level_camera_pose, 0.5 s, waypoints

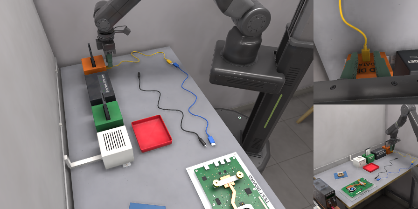R -218 621 871, -6 100 -2, 34 0 -94, 30. Base. Camera 684, 0 72 70, 100 1 0
R445655468494600498534500406030 B500500500

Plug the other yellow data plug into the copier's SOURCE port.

R467651474497600497576500435035
